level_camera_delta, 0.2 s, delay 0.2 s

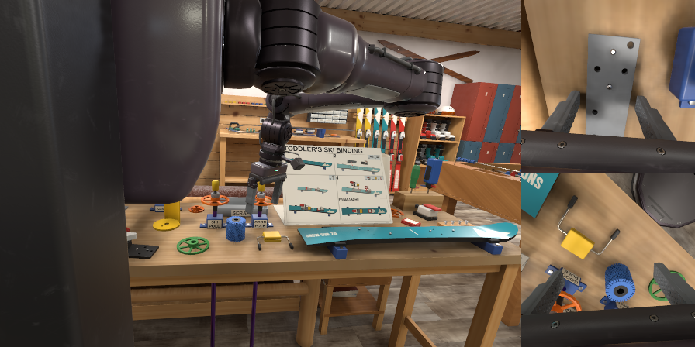R 23 257 683, -10 99 4, -62 -4 -79, 110. L -548 371 873, 0 100 0, 4 0 -100, 68. Base. Camera 385, 1 24 97, 100 -6 0

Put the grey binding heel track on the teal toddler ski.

R500500501500500500464 L500500500500500500460 B500500500
